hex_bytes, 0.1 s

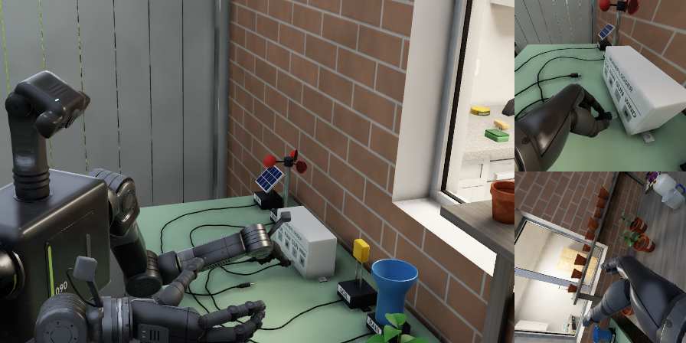R -27 490 837, 67 -16 73, 74 23 -63, 96, tips 15 -12 123, 21 106 124, 4 106 125, -13 107 122, -28 104 102. L 105 931 1744, 58 77 26, 40 0 -91, 3, tips 16 -34 125, 15 -60 126, 7 -45 63, -10 -41 57, -22 -42 51. Base. Camera 984, 1 35 94, 100 -3 0

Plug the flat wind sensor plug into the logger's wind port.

80080080080080080000080080080080080080080080080080080080080080080081D80A81E800800800FFF8008008008008008008008008008057EA7F6800800800800800800
